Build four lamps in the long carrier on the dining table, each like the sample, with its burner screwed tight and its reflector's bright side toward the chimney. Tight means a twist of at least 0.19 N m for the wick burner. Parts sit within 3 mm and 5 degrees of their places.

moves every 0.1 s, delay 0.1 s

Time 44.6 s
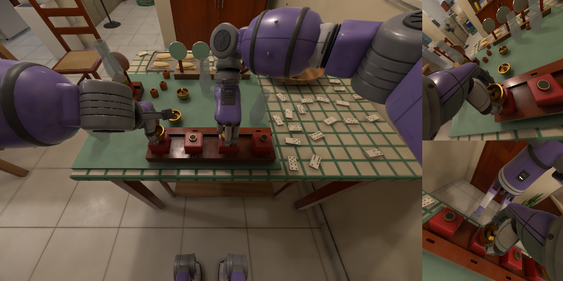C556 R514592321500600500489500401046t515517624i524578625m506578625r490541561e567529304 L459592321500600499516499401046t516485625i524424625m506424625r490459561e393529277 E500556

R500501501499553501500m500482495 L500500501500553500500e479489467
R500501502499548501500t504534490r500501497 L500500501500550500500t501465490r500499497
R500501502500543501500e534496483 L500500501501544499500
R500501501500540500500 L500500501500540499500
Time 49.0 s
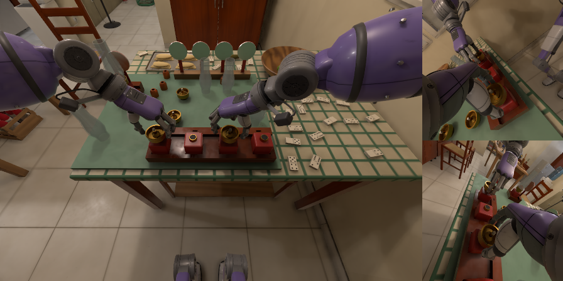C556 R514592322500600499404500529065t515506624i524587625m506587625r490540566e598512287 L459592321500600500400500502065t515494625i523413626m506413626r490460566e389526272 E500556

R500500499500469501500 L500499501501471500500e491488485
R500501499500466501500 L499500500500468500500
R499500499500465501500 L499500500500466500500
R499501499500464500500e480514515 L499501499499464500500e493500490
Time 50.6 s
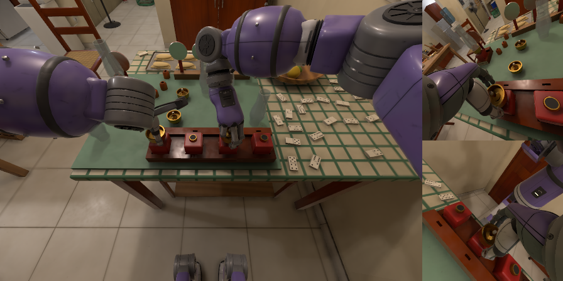C556 R514592321499600499533499406065t515506624i524587625m506587625r490540566e560528305 L458592321500600501557500418065t515494625i523413626m506413626r490460566e400527284 E500556

hold
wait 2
R500500500500501500500t500504500i499495500m500497500 Lt500498500i500503500m500503500
R500500500500502500500t500509500i499490500m500491500 L500500500500502500500t500492500i500508500m500509500
Rt500512500i500487500m500488500 Lt500489500i500511500m500512500
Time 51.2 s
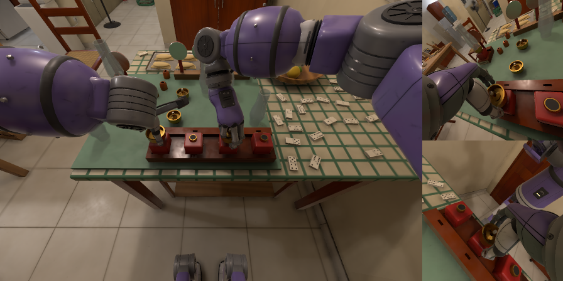C556 R514592321499600499533500406064t515507624i524586625m506586625r490540566e560528305 L458592321500600500557500418065t515493625i523414626m506414626r490460566e401527285 E500556

R500500500500502500500t500512500i500488500m500488500 Lt500490500i500512500m500512500
R500500500500502500500t500499500i500501500m500501500 L500500500500502500500t500499500i500500499m500500499
R500500501500505500500t501512498i499496499m500497498r500500499 L500500501500505500500t501488498i500503499m500502498r500500498
R500500501500515500500t503525495i498489498m500491497r500500497 L500500501500516500500t502474495i499509498m500507497r500500497e488494489
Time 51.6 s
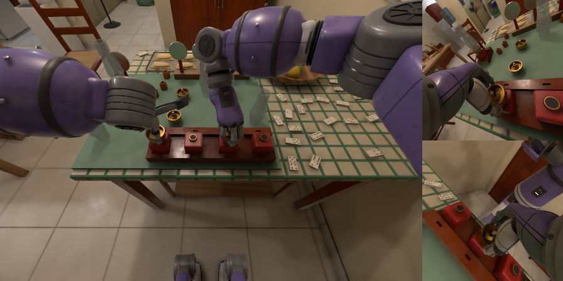C556 R514592321499600499531500405048t514514625i524578625m506577626r490540566e561528305 L458592321500600500555500417049t515488625i524423626m506425626r490460566e400527285 E500556

R500500500500528500500t504533491i498483497m500485495 L500500501500528500500t502467492i499514498m499513496
R500500500500542500500t504531492i498483497r500500497e527502495 L500501501500542500500t502470493i499515498r500500497
R500500501500552500500t504533491i498479496m500482495r500500497 L500501501500552500500t502467491i498520496m500518495r500500497
R500500501499556500500e545499485 L500501501500556500500
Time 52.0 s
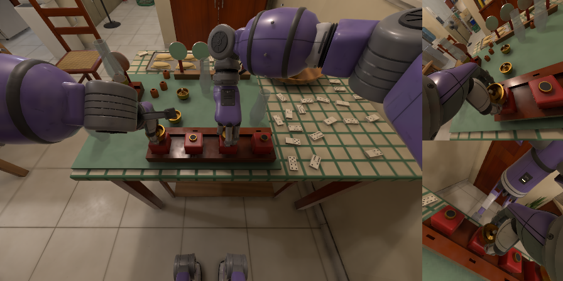C556 R514593321499600500494500400045t514518624i524578625m506577625r490540563e567529304 L459592321500600500521500402046t515484624i524423625m506424624r490460563e393526277 E500556

R500500501499555500500r500500497 L500501501500555500500t503466491m500516496r500500497e480491468
R500500501499549500500r500501497 L500501501500549499500
R500500501500541500500 L500500500500541499500
R500500501500537501500e528493484 L500500501500537499500t502465490r500499498
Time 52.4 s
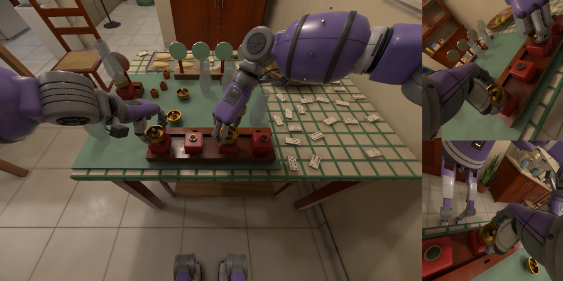C556 R514593321500600499433500426045t514517624i524577625m507576625r490540560e584528297 L459593321499600500455499411045t515485625i523424625m506426625r490460559e384523263 E500556

R500500501500536501500t505534490i498481496r500501498 L500500501500536500500
R500500501500535501500 L500500501500535500500
R500500501500535500500 L500501501500535500500r500499499
R500500501500533500500r499501499e510480490 L500501501499534500500
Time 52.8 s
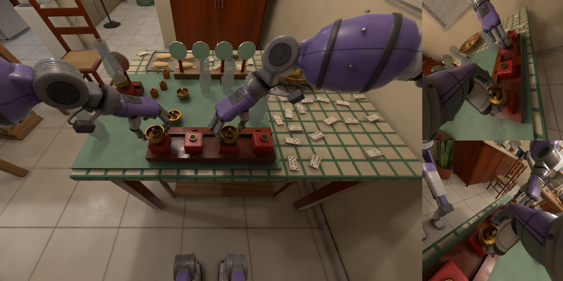C556 R514592321500600500403500477045t515516624i524577625m507576625r490542557e595524291 L459592321500600500413500451045t516485624i523424625m506426625r490459557e384521264 E500556

R499500501499529500500e504474493 L500500500499530501500
R499500501500526500500 L501500500500527500500r499499499
R499500500500524500500e493469498 L500500500500525500500
R500500500500525501500m499485496e492471498 L500500500500525500500
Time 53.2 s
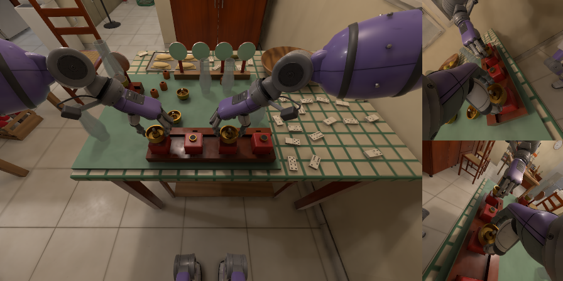C556 R514593322500600499401500515045t515516624i524577625m507575625r489543556e597515288 L459593321500600500401500487045t516485624i523423625m506425625r490458556e388524270 E500556

R500500500499525501500e497487498 L500500500500525501500
R499500499499525500500e507512498 L500500500500526501500
R499501500500527500500e513529498 L500501500500526501500
R500501501501527500500e512534499 L501500500500526501500
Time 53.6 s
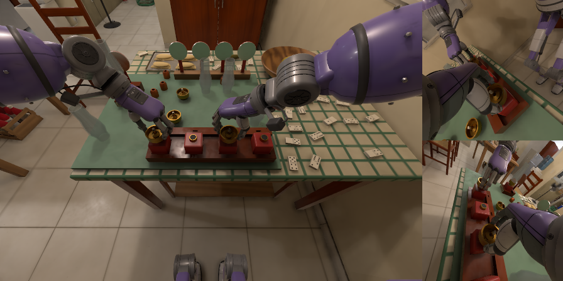C556 R514593321500600499415501552045t514516624i524577625m506575625r489543556e597510287 L459593321500600500404500529045t516485624i523423625m506425625r489457556e393526276 E500556

R500501501500534500500 L500500499500533501500
R501501501500545500500 L500500500500544501500
R500500501500553500500 L500500500500552500500e535502529
R500500501500557500500 L500501500500556500500t500466490m500516495
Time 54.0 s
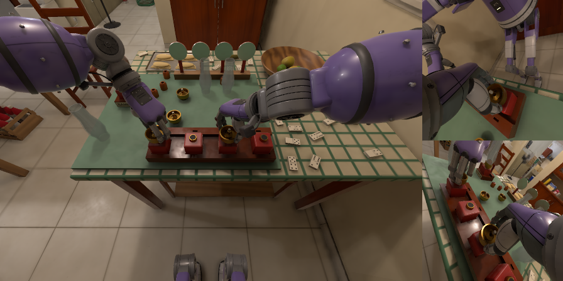C556 R514593321500600499449501586045t514516624i524577625m506575625r489543556e598521288 L459593321500600500429500570045t516485624i523423625m506425625r489457556e401528285 E500556

R500500501500554499500e458511527 L500500500501552501500e532498522
R501501501500546499500e460505522 L500500500501545501500
R501501500501533499500 L500500500501532501500
R500501501500516499500t506535490 L500500501501515501500
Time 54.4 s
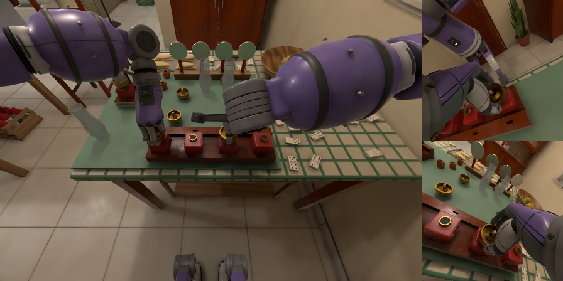C556 R514593321499600499521501598045t514516624i524577625m506575625r489543556e583525298 L460593320501600500495500600045t514485624i523424625m506425625r489457556e414527295 E500556

Re494500503
R500500501500501499500
hold
hold
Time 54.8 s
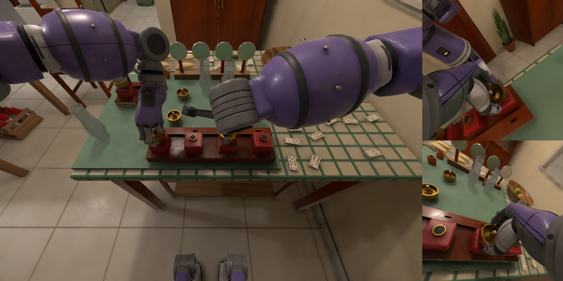C556 R514593321499600500534501594045t514516624i524577625m506575625r489543556e579525300 L459593320500600500508500600045t514484624i523424625m506425625r489457556e416527296 E500556

R501501501
Rt503520497i499490499m500492498 Lt501480497i499510499m500509498
R501501501500499499500t500502500i500499500m500499500 L500500501501498500500t500498500i500501500m500501500
R501501501500498499500t500499500i500501500m500501500 L500500501501497500500t500501500i500499500m500499500
R501501501499497500500t500499500i500502500m500502500 L500500501500497500500t500501500i500499500m500499500
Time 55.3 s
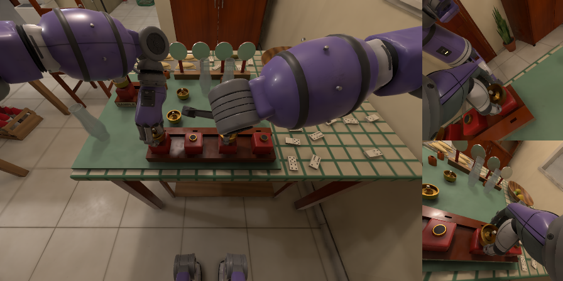C556 R514593321499600500533500594047t514514625i524577625m506576625r489543556e579525300 L459593320500600500506500600048t513486625i524422625m506424625r489457556e416527296 E500556

R501501501500493500500t500499500i500502500m500503500 L500501501500493500500t500502500i500498500m500499500
R500500500500483500500t500499500i500503500m500503500 L500501500500483500500t500502500i500498500m500498500
R500500500500469500500t501494499i500508500m500507500r500499503e525492487 L500500500501469500500t501507500i500492500m500493500r500501503e483499490
R500500500500455500500t501492499i500508500m500508500r501498506 L500500501501454500500t501507500i500491500m500490500r501502506
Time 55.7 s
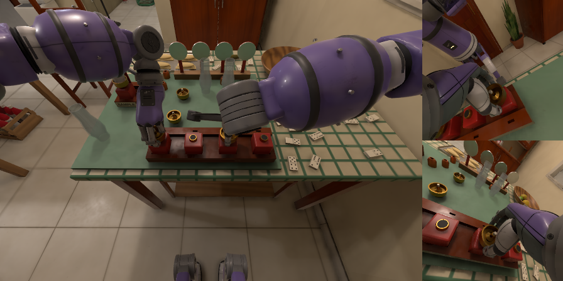C556 R514593321499600499516501599053t514511625i524580625m506579625r489543556e582525298 L459593320500600500489500599052t513488625i524420625m506421625r489457556e415528295 E500556

R500500500500446500500t501495500i500505500r501498508e541491473 L500500501500446500500i500494500m500493500r501503507e466500477
R500500500500444500500t500499500 L499501500500445499500t501502500i500499500r501502506
R500500500500447501500r500499504e523482480 L499500501500448499500t501500500r500501504e464498469
R500499500500459502500 L499499500500459499500i500501500r500500503
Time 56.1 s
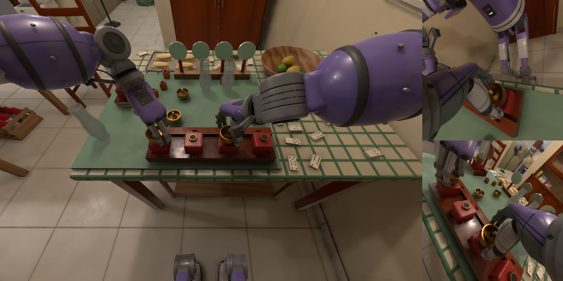C556 R514593321501600499443501582066t515506624i524586625m506586625r490540564e597521289 L459593321499600500424499565066t514494625i524413625m506413625r490460564e402527286 E500556

R500499501500469501500t500501500r500500502e499477496 L500499500500469499500
R500500501500472501500 L500500501500472499500
R500500501500472500500 L499500501500472500500
R500499501500473500500e499503502 L499500500500473500500e486495482
